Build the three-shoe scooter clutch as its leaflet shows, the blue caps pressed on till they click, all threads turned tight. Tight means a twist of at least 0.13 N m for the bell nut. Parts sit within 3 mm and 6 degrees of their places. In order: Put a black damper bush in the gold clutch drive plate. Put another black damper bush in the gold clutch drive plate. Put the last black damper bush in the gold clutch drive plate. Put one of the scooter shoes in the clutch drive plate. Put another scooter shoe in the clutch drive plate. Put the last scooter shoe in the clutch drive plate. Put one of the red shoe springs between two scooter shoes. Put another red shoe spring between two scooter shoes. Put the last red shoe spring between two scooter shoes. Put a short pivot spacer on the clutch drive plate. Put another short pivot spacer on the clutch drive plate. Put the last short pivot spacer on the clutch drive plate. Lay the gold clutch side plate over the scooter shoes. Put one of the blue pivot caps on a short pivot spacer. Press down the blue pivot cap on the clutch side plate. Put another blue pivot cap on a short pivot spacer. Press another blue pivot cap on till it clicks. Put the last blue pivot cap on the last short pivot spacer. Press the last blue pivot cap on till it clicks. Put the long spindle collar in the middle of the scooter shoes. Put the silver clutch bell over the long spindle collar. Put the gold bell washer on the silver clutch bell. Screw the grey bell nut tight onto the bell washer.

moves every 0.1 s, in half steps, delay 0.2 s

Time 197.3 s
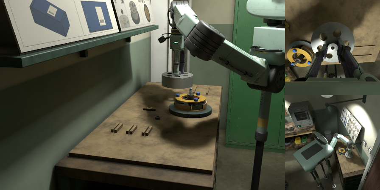C515 R538558566499600500535500593028e550521478

R529446406498508500500e573494435
R521452405500510500500e591484434
R511466409500510500500e591490438
R500496420498508500500e582502446
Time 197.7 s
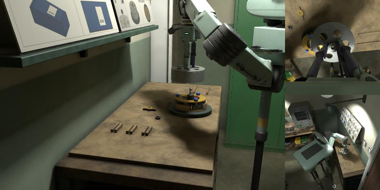C515 R545548547500600500540500591028e564521464

R493528431498508500500e579504456
R490550445e571510461
R491558455e548524467
R492548469
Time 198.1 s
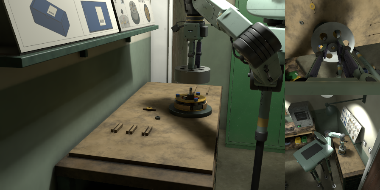C515 R545550531500600500546500589028e580522454

R493532481
R497514492
R500504498
hold
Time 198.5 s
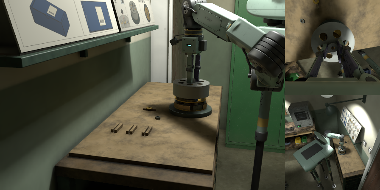C515 R543559526500600500546500589028e584528450

hold
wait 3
R502498500
R502502500
R500508500e508498497
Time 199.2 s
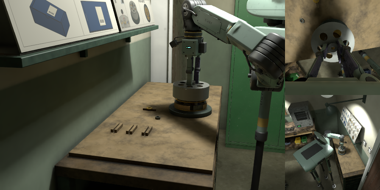C515 R543560525500600500546500589028e584528450

R500514500e514490499
R500516500e518488497
R500516500e516488499
R502518500e510496499
